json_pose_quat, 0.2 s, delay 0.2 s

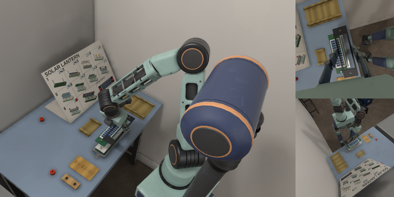R 369 6 162, 9 -36 -93, -98 -22 -1, 54. Base. Camera -91 490 1025, 41 -59 -70, -72 -68 15
{"arm": {"position": [0.369, 0.006, 0.162], "rotation": [0.117, 0.766, -0.613, 0.151], "gripper": 0.054}, "base": [0.000, 0.000, 0.000]}

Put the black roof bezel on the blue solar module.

{"arm": {"position": [0.367, 0.006, 0.159], "rotation": [0.119, 0.766, -0.614, 0.149], "gripper": 0.047}}
